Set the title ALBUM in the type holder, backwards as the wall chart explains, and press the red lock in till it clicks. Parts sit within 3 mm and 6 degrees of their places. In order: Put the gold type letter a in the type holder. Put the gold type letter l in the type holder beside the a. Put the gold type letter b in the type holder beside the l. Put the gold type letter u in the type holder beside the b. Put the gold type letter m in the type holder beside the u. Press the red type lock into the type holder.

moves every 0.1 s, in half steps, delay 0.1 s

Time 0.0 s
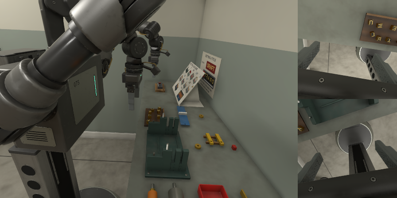C524 R488571394500600500489500401110e491488332 L515572512500600500489500401110e455489527

hold
B500500497
B500500490
B500500480
B500500469
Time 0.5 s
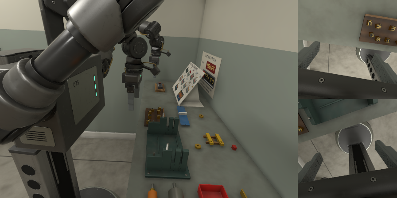C524 R488571393500600500487500401110e490488331 L517572511500600500487500401110e456489526

R501500496 L502498497 B500500459
B500500450
L501500496 B500500443
B500500436
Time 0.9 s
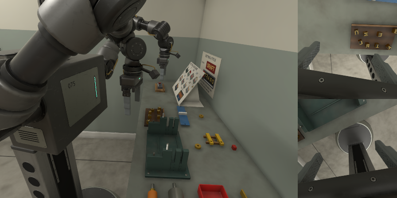C524 R487571382500600500475500403110e482488322 L531572496500600500475500403110e471489520

L501500498 B500500430
L501498498 B500500423
R499500497 B500500420
B500500417
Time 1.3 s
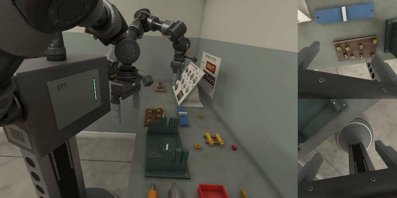C524 R483571366500600500455500411110e466488309 L549572469500600500455500411110e495489505

B500500416
B500500416
B500500417
B500500420
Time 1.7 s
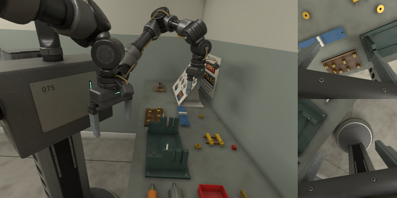C524 R474571349500600500435500424110e444488298 L563572432500600500435500424110e519489481

B500500423
B500500429
B500500435
B500500441
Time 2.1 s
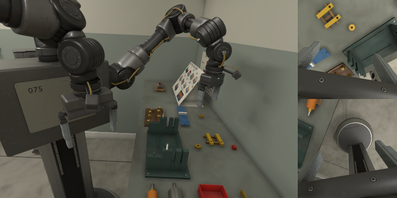C524 R462571336500600500420500440110e421488292 L567572398500600500420500440110e535489455

B500500450
L499500502 B500500459
L501500503 B500500469
R501500503 B500500478
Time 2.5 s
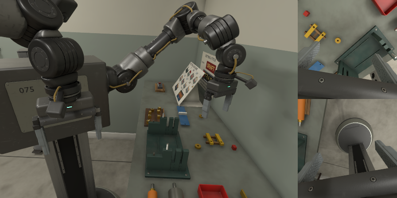C524 R454571329500600500412500452110e406488292 L566572376500600500412500452110e543489435

L501500503 B500500489
L499500504 B497500497
R502500501 B490500502
B480500503
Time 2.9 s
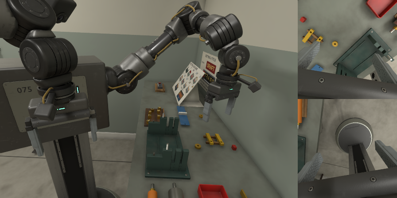C524 R452571328500600500411500454110e401488292 L565572372500600500411500454110e544489430

B469500503
B459500504
B451500505
B444500506
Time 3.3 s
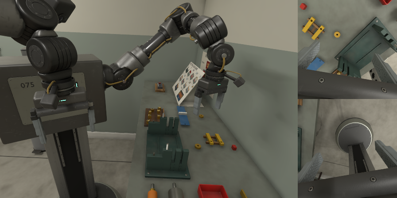C524 R446571341500600500411500454110e397488303 L559572386500600500411500454110e539489442

B438500506
B433499506
L498498503 B431499507
B429499506
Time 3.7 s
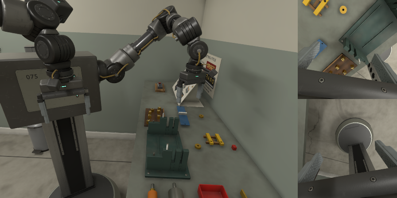C524 R435571365500600500412500452110e387488325 L547572412500600500412500452110e526489466

B429500505
B431500505
B436500506
R501500498 B441500506
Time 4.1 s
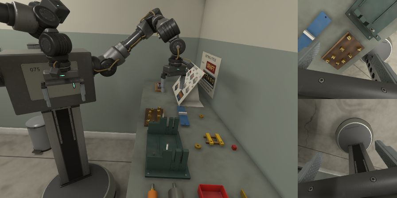C524 R421571392500600500413500451110e374488350 L533572441500600500413500451110e511489494

B448500505
B454500505
B464500504
B474500502
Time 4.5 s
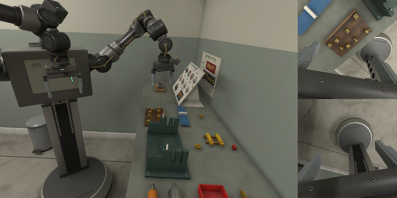C524 R412571411500600500414500449110e365488370 L523572461500600500414500449110e499489516

B484500501
hold
hold
hold
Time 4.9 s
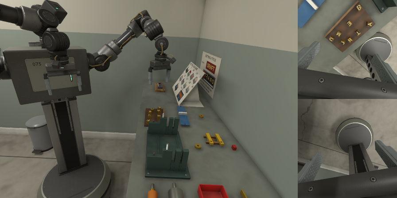C524 R409571416500600500414500449110e361488377 L520572467500600500414500449110e495489523

hold
hold
L491516496500496500500
L484536484500492500500
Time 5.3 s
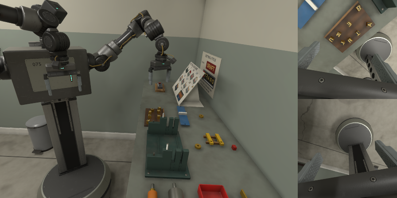C524 R409571416500600500414500449110e361488377 L520572466500600500414500449110e495489523

L473562472500490500500
L466578465500486500500
L463586463500484500500
L463582465498484499500
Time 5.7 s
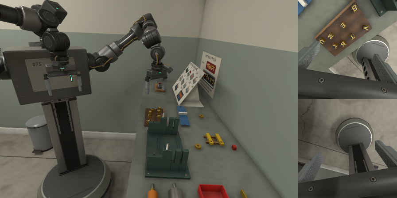C524 R409571416500600500414500449110e361488376 L514586460500600501419501442110e500493519

L469566471497488501500
L477546480499490502500
L488524489
hold
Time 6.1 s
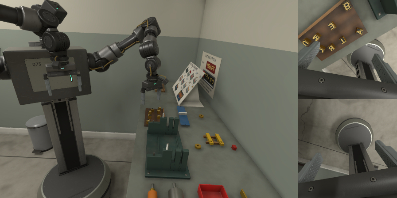C524 R409571416500600500414500449110e361488377 L508598455500600501424500435110e506498510

hold
hold
L500500500
L501504498500500500460
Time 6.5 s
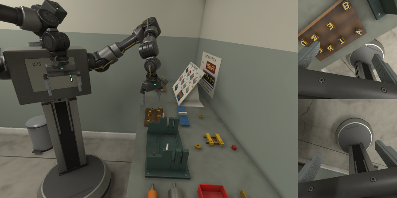C524 R409571416500600500414500449110e361488376 L508599455500600500424500435110e506499509

L498520489500500500460
L493538478500498500460
L488564465498498499460
L488580458498498499460
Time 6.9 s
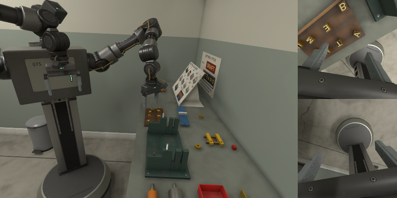C524 R409571416500600500414500449110e361488376 L507604452500600501425500434071e508500506

L491574467500498500463
L495554479500498500500
L496530492
hold
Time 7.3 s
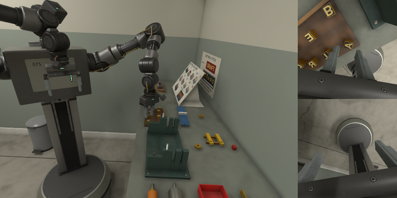C524 R409571415500600500414500449110e361488377 L506618446500600501425500433033e512507493

hold
hold
L500500500
L500508500
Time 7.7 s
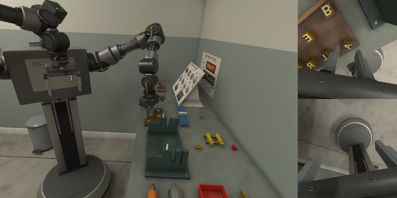C524 R409571416500600500414500449110e361488377 L505618446500600500425500433033e512508492

L500522500
L501532498
L501536498
L500528500
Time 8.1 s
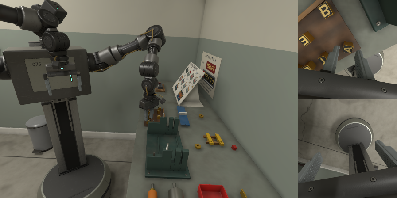C524 R409571416500600500414500449110e361488376 L506623446500600500425500433033e513510491

hold
hold
L498498499
hold
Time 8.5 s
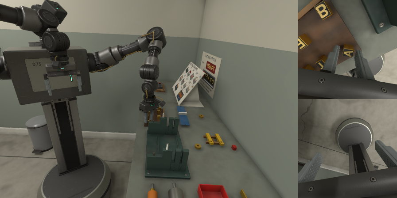C524 R409571416500600500414500449110e361488376 L506626446500600500425500433033e514512489

L500500500500500500467
L500500500
hold
hold
hold
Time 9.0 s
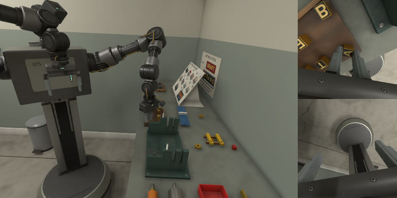C524 R409571416500600500414500449110e361488376 L506626446500600500425500433020e514512489

hold
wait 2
L500468500
L501436503
L502424518500502500500
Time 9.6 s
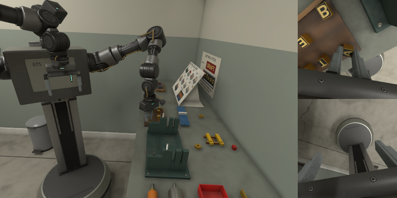C524 R409571416500600500414500449110e361488376 L506622446500600500425500433020e513511490

L505434539500506500500
L513450569500510500500
L521464594500514500500
L524480608502516501500
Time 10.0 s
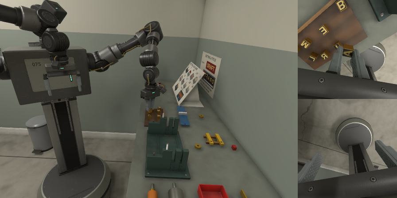C524 R409571415500600500414500449110e361488376 L508609456500600499422500437020e510505505

L524488611503518499500
L522492609503518499500e475532619
L521494608503518499500e463516605
L521496611503516499500e450494592
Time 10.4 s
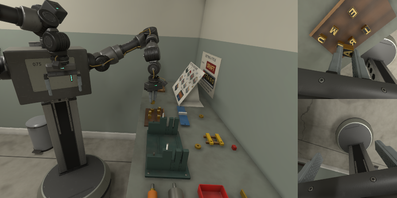C524 R409571416500600500414500449110e361488376 L513607478499600499415499448020e507511531

L522496614503516499500e441478581
L523496615501516498500e436472570
L525494613501518498500
L523494612501518498500
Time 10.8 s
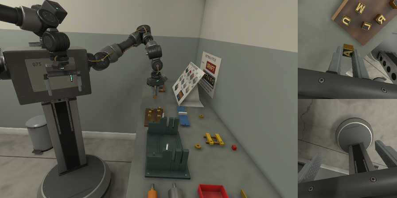C524 R409571416500600500414500449110e361488376 L517606501500600499409499458020e495508549

L521494611503516499500
L523494612501516498500
L524494611500516500500
L523494612500516500500
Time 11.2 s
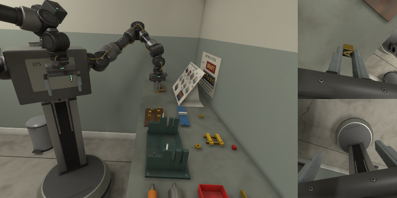C524 R409571416500600500414500449110e361488376 L522605524500600500405500469020e483503558

L524494611503518499500
L522494609503518499500
L524494608501516498500
L522496609500516500500
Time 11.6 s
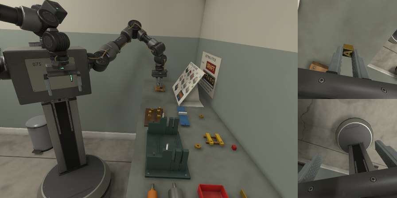C524 R409571416500600500414500449110e361488376 L527604547499600500402499481020e477501562

L522496609500516500500
L521494611501518498500
L522494609501518498500
L522494607503516499500
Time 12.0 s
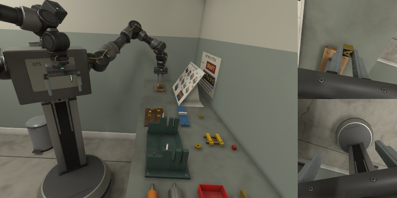C524 R409571416500600500414500449110e361488376 L532603569500600499400500493020e475502564

L521496601503514499500
L517496582501512498500
L512498557500510500500
L504498529
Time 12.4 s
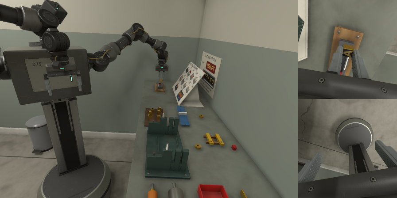C524 R409571416500600500414500449110e361488376 L536603588500600500400500503020e479506563

L502498508
hold
hold
hold
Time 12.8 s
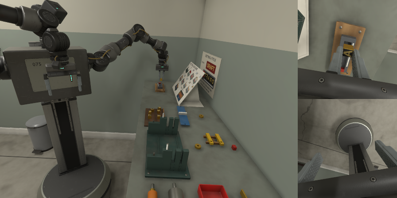C524 R409571416500600500414500449110e361488376 L536603590500600500400500504020e481507563

L498514511
L497528519
L496540524
L497540522
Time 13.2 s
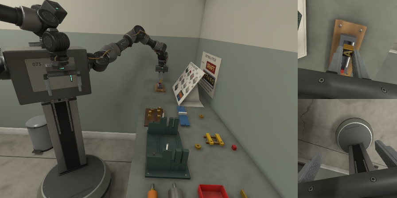C524 R409571416500600500414500449110e361488376 L536606593500600500400500504020e482509564

L498536513
L498528506
L497524501
L498524499
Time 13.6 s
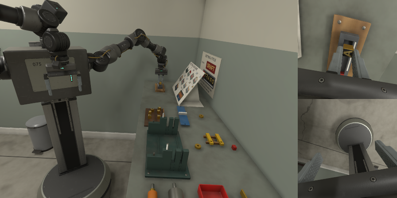C524 R409571416500600500414500449110e361488376 L536614596500600500400500504020e483515566

L500524500
L500524500
L501520496
L497514493
